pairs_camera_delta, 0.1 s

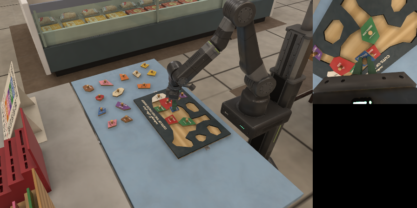R 96 13 1323, 1 77 64, -23 62 -75, 13. Base. Camera 945, -1 -77 -64

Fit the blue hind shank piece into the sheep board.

position x=+7 y=-33 z=+41 rotation rx=+0.6 ry=-4.2 rz=-3.6 grip=-13 | base forward=+0 left=+0 turn_left=+0.0
